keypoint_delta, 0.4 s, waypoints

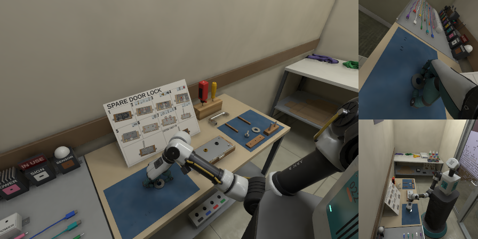R -100 654 408, 0 100 1, -94 0 -35, 31, tips 16 15 107, 16 78 107, 6 44 74, -10 41 66, -22 39 60. Base. Camera 1452, -2 61 79, 100 3 0

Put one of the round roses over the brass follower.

R500501500491500496510500503t501507499i501492500m500500500r500499500l500500500 B500500500
